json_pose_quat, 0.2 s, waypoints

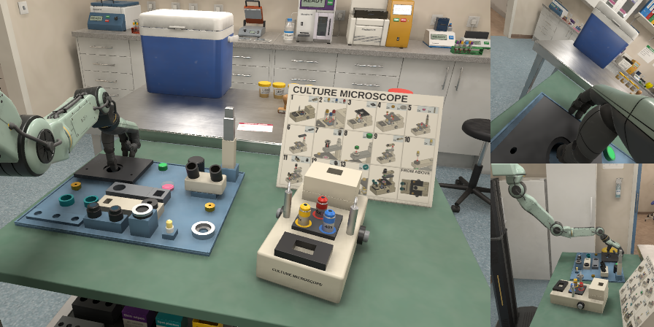R 824 -15 33, 5 -1 -100, 98 -21 5, 68, tips 20 13 149, 31 100 150, 8 100 150, -14 48 80. Camera -233 -367 561, 89 -2 -45, -1 -100 3
{"arm": {"position": [0.824, -0.015, 0.033], "rotation": [0.018, 0.779, 0.626, 0.015], "gripper": 0.068, "thumb": [0.020, 0.013, 0.149], "index": [0.031, 0.100, 0.150], "middle": [0.008, 0.100, 0.150], "ring": [-0.014, 0.048, 0.080]}}

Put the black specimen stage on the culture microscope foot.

{"arm": {"position": [0.825, -0.015, 0.028], "gripper": 0.060, "thumb": [0.020, 0.016, 0.149], "index": [0.031, 0.095, 0.150], "middle": [0.008, 0.095, 0.150], "ring": [-0.014, 0.049, 0.080]}}
